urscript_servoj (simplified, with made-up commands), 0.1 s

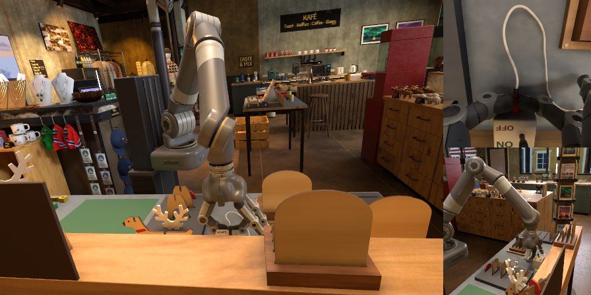R joints 27 31 -33 112 12 51 -95, 362 -406 37, 3 0 -100, 99 12 3, 3, tips 0 -16 158, 30 99 175, 0 11 160, -30 106 172. Torso joints 728. Base. Camera 505 -910 454, -26 91 -32, 97 25 -8
servoj([0.4759, 0.5335, -0.5704, 1.9491, 0.2163, 0.8879, -1.6640])
rq_move(249)
set_thumb([0.000, -0.016, 0.158])
set_index([0.030, 0.099, 0.175])
set_middle([0.000, 0.011, 0.160])
set_ring([-0.030, 0.106, 0.172])
set_torso([0.728])
set_base([0.000, 0.000, 0.0000])

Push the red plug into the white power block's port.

servoj([0.4760, 0.5318, -0.5704, 1.9496, 0.2144, 0.8900, -1.6658])
rq_move(255)
set_thumb([0.000, -0.012, 0.155])
set_index([0.030, 0.100, 0.175])
set_middle([0.000, 0.002, 0.156])
set_ring([-0.030, 0.108, 0.170])
set_base([0.000, 0.000, 0.0006])
